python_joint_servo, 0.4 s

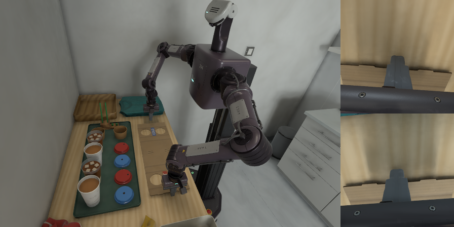R joints 74 68 -119 113 -50 -22 39, 315 -298 36, 0 0 -100, -100 -1 0, 0. L joints 72 73 -118 113 -49 -21 34, 308 328 35, 0 0 -100, 100 1 0, 0. Torso joints 838. Base. Camera 515 817 838, -25 -80 -55, -97 24 9
right.servo_j([1.290, 1.179, -2.084, 1.973, -0.873, -0.376, 0.673])
right.gripper.move(0.000)
left.servo_j([1.254, 1.277, -2.052, 1.965, -0.853, -0.361, 0.588])
left.gripper.move(0.000)
torso.move(0.838)
base.move(0.000, 0.000, 0.000)

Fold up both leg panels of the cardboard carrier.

right.servo_j([1.263, 1.087, -2.126, 1.926, -0.814, -0.402, 0.711])
right.gripper.move(0.001)
left.servo_j([1.217, 1.194, -2.080, 1.916, -0.790, -0.380, 0.605])
